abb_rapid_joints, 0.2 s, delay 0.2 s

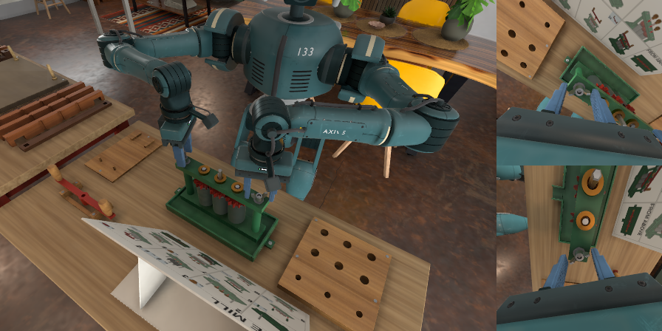R joints 94 39 -83 106 -85 98 -36, 436 -142 989, 1 0 -100, 97 23 1, 45. L joints 99 26 -90 92 98 -93 81, 474 80 990, 1 -1 -100, 26 -97 1, 45. Torso joints 356. Base. Camera 846 181 1475, -66 -24 -72, -38 92 5
T_ROB_R: MoveAbsJ [94.1,39.0,-83.0,106.0,-84.7,97.9,-36.0], vmax, fine, tool0;
T_ROB_R: g_MoveTo 44.8;
T_ROB_L: MoveAbsJ [99.2,26.1,-90.3,92.1,98.1,-92.8,81.0], vmax, fine, tool0;
T_ROB_L: g_MoveTo 44.8;
Set_torso [356.4];
Set_base [0.0,0.0,0.0];

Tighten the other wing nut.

T_ROB_R: MoveAbsJ [93.9,38.9,-83.2,106.1,-85.0,97.9,-52.9], vmax, fine, tool0;
T_ROB_R: g_MoveTo 1.7;
T_ROB_L: MoveAbsJ [99.5,26.0,-91.1,92.2,98.3,-92.3,98.3], vmax, fine, tool0;
T_ROB_L: g_MoveTo 0.0;
Set_torso [359.0];
Set_base [-0.1,-0.2,0.0];
